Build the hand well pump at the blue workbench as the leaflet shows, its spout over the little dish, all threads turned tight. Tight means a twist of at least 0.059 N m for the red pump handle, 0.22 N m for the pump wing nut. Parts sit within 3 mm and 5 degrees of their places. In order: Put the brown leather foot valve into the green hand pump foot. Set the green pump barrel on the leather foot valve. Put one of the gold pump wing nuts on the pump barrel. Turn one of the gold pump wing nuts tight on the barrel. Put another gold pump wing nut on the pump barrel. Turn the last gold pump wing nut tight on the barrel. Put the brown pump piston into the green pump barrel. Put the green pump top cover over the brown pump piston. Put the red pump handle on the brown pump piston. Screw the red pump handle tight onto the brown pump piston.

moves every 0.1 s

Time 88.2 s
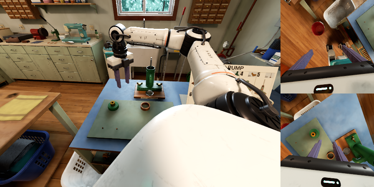C540 R475590371497600504568499573051e551525350 L424554234500600500557500582128e401509166 E445540

R469536474498500499500
R469535475498500499500
R471532477498500499500
R478525482498500499500
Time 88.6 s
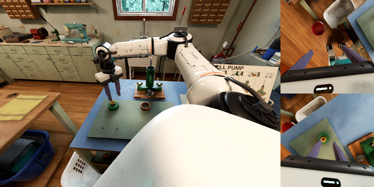C540 R462604360500600501568499573051e538528352 L424554234500600500557500582128e401509166 E445540

R486517488
R493508495
R498502499
hold
hold
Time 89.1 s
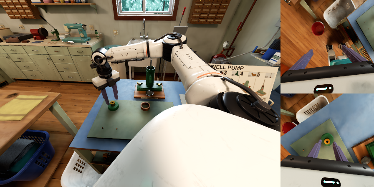C540 R460608358500600501568499573051e534530351 L424554234500600500557500582128e401509166 E445540

R499508500499500500500
R499516501
R499518501e496504500
R499515500500499500500e496503500
